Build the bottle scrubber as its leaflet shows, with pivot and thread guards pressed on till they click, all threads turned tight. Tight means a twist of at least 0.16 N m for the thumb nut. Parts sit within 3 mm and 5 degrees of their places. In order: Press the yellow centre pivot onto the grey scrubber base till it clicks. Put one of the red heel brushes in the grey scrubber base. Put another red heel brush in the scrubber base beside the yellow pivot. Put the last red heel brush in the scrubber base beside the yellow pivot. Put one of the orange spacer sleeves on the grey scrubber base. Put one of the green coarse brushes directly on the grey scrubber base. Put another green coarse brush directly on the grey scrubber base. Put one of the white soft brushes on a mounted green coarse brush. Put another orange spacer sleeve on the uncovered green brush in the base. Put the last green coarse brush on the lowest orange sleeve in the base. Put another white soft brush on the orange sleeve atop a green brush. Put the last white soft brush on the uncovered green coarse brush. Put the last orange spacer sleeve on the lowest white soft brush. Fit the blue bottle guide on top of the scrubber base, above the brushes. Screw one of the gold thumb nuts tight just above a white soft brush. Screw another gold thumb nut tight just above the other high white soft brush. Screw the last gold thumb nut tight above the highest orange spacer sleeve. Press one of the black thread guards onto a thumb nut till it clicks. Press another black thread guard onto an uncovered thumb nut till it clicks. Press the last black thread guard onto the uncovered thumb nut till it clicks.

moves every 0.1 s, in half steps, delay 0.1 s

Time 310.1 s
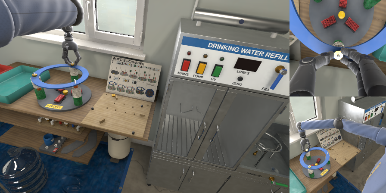C534 R373631545500600500404500527017t500478677i515517678m485519677e418527449

R491498499501598498500e489518498
R491498499502596501500e487514498
R491498499502596501500e488508499
R494498498500594500500e487502501
R493498500501594498500e489500502
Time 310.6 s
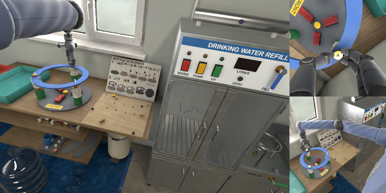C534 R373631544500600500465500594017t500478677i515517678m485519677e418530449

R493498500501592498500
R494498498502592501500e488500499
R493498500502592501500t500509497i500495498m500496499
R494498498501566498500t500504499i500498500m500498500e490496500
R494500498501526498500t500499500i500501500m500500499
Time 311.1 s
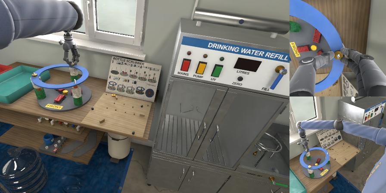C534 R373631545500600500544500590017t500478677i515517678m485519678e417530449

R496498499500504500500t500498500i500502500m500501500
Rt500497500i500503500m500503500
Rt500496500i500504500m500504500
hold
Rt500498500
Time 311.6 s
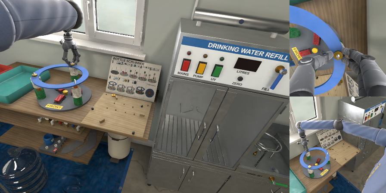C534 R372630545500600500546500589027t500473677i515521678m485523677e417530449

Ri500503500
R498500496500470500500e496490499
R498500496500428500500
R499500497502406501500
R501498498502402501500i500501500
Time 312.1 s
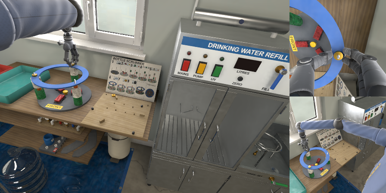C534 R372631545500600500502500600029t500473677i515524678m485524677e418527449

R501500498500402500500m500501500e489476502
R498500499500400500500
R498498499500400500500t500501499
R499500497500400500500
R499500497500400500500
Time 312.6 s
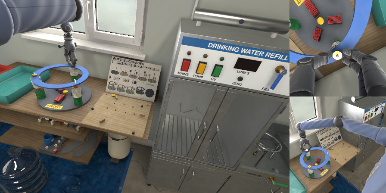C534 R373631545500600500419500558029t500473676i515525678m485525677e418521449

R499500497500400500500m500500501e484474502
R498498499500398500500
R498498499500396500500
R498504496500396500500t500500501
R498498499500396500500
